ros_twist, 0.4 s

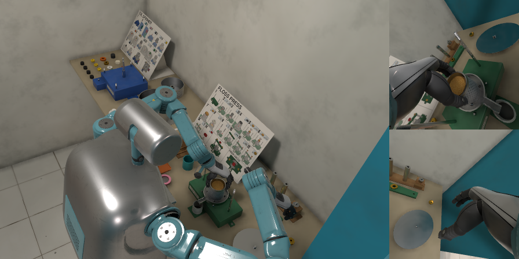R 463 -294 278, -1 -2 -100, 87 -50 0, 80, tips 15 -1 124, 24 94 125, 7 94 125. L 458 -9 121, -1 1 -100, -87 49 1, 62, tips 15 -7 125, 24 -85 126, 6 -84 126. Base. Camera -200 -653 1264, 45 58 -68, 84 -53 10

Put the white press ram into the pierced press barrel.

right_twist: {linear: {x: 0.000, y: 0.000, z: 0.000}, angular: {x: 0.00, y: 0.00, z: 0.00}}
right_gripper: {position: 0.080}
right_thumb: {thumb_x: 0.000, thumb_y: 0.000, thumb_z: 0.000}
right_index: {index_x: 0.000, index_y: 0.000, index_z: 0.000}
right_middle: {middle_x: 0.000, middle_y: 0.000, middle_z: 0.000}
left_twist: {linear: {x: 0.008, y: 0.005, z: 0.002}, angular: {x: 0.00, y: 0.00, z: 0.00}}
left_gripper: {position: 0.047}
left_thumb: {thumb_x: -0.002, thumb_y: 0.000, thumb_z: -0.002}
left_index: {index_x: 0.000, index_y: 0.000, index_z: 0.000}
left_middle: {middle_x: 0.000, middle_y: 0.000, middle_z: 0.000}
cmd_vel: {linear: {x: 0.000, y: 0.000}, angular: {z: 0.000}}
